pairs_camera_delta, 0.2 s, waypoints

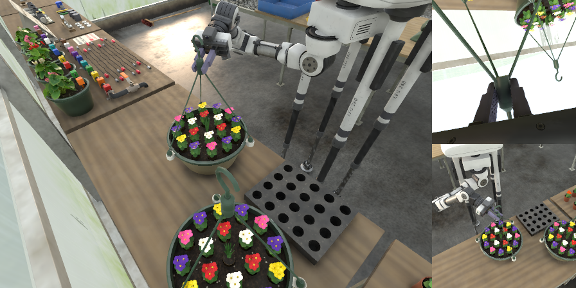R -46 -220 656, -36 87 -33, 92 26 -31, 20. Base. Camera 1557, -5 -68 -73

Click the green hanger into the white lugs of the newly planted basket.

position x=-1 y=+10 z=+10 rotation rx=+0.3 ry=+0.3 rz=-0.5 grip=-20 | base forward=+0 left=+0 turn_left=+0.0
